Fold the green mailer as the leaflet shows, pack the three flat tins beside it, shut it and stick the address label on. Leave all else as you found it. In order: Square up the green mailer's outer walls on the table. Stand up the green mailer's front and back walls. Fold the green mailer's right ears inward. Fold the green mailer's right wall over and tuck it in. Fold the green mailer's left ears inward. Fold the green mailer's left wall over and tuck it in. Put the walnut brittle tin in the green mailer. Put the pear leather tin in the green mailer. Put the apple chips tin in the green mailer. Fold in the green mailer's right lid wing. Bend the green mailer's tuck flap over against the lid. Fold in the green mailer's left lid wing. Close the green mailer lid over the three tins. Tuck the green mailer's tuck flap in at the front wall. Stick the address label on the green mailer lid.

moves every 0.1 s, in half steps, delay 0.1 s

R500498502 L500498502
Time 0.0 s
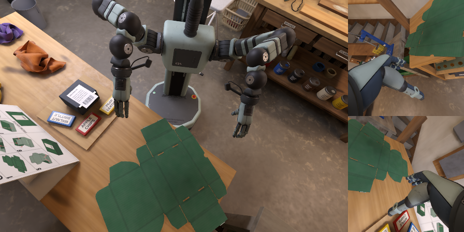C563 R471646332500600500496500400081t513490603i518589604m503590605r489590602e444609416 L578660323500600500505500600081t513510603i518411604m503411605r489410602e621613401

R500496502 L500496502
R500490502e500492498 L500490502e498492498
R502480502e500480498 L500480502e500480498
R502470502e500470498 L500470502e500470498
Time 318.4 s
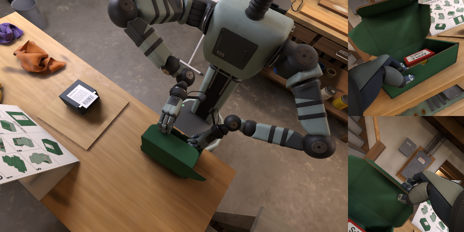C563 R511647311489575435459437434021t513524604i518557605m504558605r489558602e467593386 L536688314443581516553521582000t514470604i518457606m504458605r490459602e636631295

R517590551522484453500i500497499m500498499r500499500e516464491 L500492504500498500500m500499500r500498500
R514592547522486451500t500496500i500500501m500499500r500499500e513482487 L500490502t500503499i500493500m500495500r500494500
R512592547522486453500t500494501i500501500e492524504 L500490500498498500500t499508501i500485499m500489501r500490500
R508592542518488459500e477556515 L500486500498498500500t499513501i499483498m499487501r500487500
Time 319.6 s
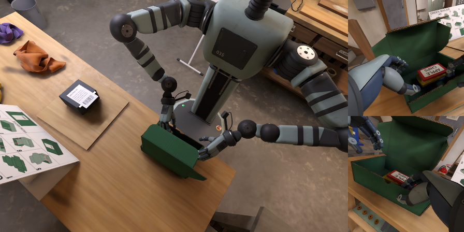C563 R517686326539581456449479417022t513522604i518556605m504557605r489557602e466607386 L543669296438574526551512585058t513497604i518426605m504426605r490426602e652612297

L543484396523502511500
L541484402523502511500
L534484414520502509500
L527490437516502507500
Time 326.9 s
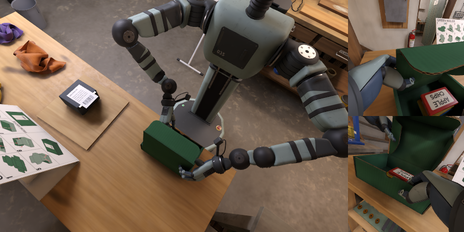C563 R518690326540580455449478416000t515533602i518543605m504541605r489539602e466612385 L524665283434561543554499584013t513473602i517448604m503446603r489444601e636612291

L490498501t500493499m501504500r500501500
L490498499t500493499i500506499m501504500
L490498499t501493498i500507498m500505499
Lt501493498i500507498m500505499
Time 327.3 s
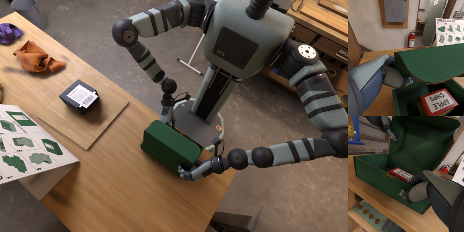C563 R518690326540580455449478417000t515533602i518543605m504541605r489539602e466612385 L523665283434561543554499584006t512469602i518452604m504450604r489445601e635612291

L494498502
Lt501493498m500504499
Lt501491498i499506498m500504499
Lt501493498i499505498m500503499
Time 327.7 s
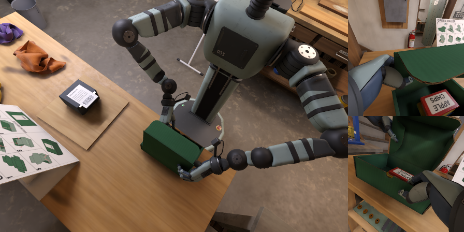C563 R518690326539580455449478417000t515534602i518543605m504541605r489539602e466612385 L522665282434561543554499584004t511469603i517453604m503452604r489446601e634612291

L500498502498500500500t501497499i500502499m500501499
L504498500t500501500i501500500m500499500
L512500499i501499500r500499500
L518500499t500501500m500499500r500498500
L524500497t500501499i500500499
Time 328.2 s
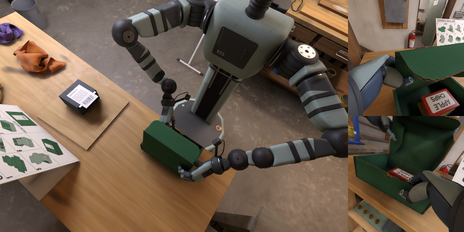C563 R518690326540580455449478417000t515534602i518543605m504541605r489539602e467612385 L524665282434562543554500584011t511472603i518450605m503449605r489445601e636612291

L530500494t500501499i500499499m500499499r500497500
L535500490t500506500i499494500m500494499r500493500
L539500486t501512501i499488500m500489499r500490501
L539500482t502514501i499487500m501489499r500493501
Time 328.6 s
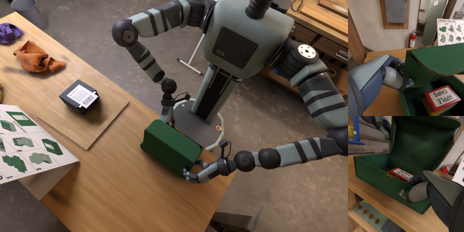C563 R518690326540580455449478417000t515534602i518543605m504541605r489539602e467612385 L529665280434562543554500584020t511476603i518445605m503443605r489440601e640611292

L535500480t501508501i499489500m501491500
L523500485t501502501m500498501r500501500
Li500501501m500502501
Lt500498500i500504500
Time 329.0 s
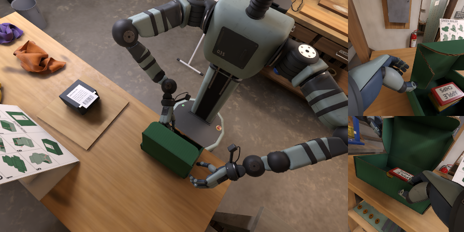C563 R518690326539580455449478417000t515534602i518543605m504541605r489539602e467612385 L536665277434562543554500584041t513486604i517432605m504434605r489435602e645611294

Li500504500m500502500
hold
hold
L500500498
hold
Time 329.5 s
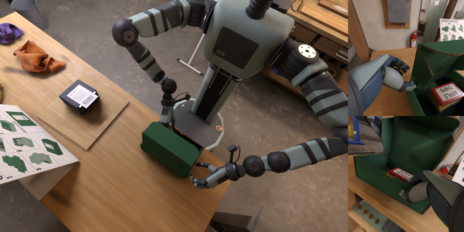C563 R518690326540580455449478417000t515534602i518543605m504541605r489539602e467612385 L536665277434562543554500584036t513485604i517436605m504436605r489436602e645611294

L500500498
hold
hold
hold
L505478476
